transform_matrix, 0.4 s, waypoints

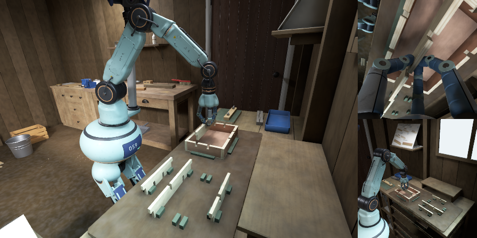R 451 123 111, -1 0 -100, 100 -5 -1, 2, tips 0 -14 145, 6 5 144, -4 4 145. Base. Camera 709 -653 451, -44 82 -36, 89 46 -5
matrix: 0.052 0.999 -0.009 0.451 0.999 -0.052 -0.004 0.123 -0.005 -0.009 -1.000 0.111; gripper: 0.002; thumb: 0.000 -0.014 0.145; index: 0.006 0.005 0.144; middle: -0.004 0.004 0.145
base: 0.000 0.000 0.000

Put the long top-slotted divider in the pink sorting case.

matrix: 0.049 0.999 -0.012 0.450 0.999 -0.049 -0.002 0.124 -0.003 -0.012 -1.000 0.092; gripper: 0.032; thumb: 0.000 0.013 0.128; index: -0.025 -0.014 0.115; middle: 0.027 -0.016 0.114
